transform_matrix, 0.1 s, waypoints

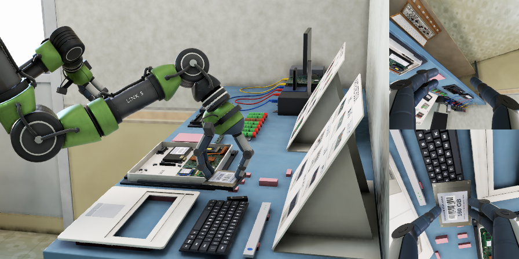R 612 -236 83, 0 0 -100, -80 60 0, 50, tips 0 -33 145, 12 34 147, -12 34 147. L 420 330 137, 52 17 -84, -37 93 -4, 59, tips 0 39 146, 12 -37 147, -12 -37 147. Base. Camera 222 -1399 503, 26 93 -26, 96 -28 -3
right matrix: -0.597 -0.802 0.004 0.612 -0.802 0.597 0.000 -0.236 -0.002 -0.003 -1.000 0.083; gripper: 0.050; thumb: 0.000 -0.033 0.145; index: 0.012 0.034 0.147; middle: -0.012 0.034 0.147
left matrix: -0.771 -0.367 0.521 0.420 -0.330 0.929 0.165 0.330 -0.544 -0.045 -0.838 0.137; gripper: 0.059; thumb: 0.000 0.039 0.146; index: 0.012 -0.037 0.147; middle: -0.012 -0.037 0.147
base: 0.000 0.000 0.000

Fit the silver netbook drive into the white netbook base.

right matrix: -0.631 -0.775 0.005 0.594 -0.775 0.631 0.000 -0.161 -0.003 -0.004 -1.000 0.084; gripper: 0.035; thumb: 0.000 -0.016 0.141; index: 0.012 0.019 0.144; middle: -0.012 0.019 0.144
left matrix: -0.771 -0.366 0.521 0.420 -0.330 0.929 0.165 0.330 -0.544 -0.044 -0.838 0.136; gripper: 0.060; thumb: 0.000 0.040 0.145
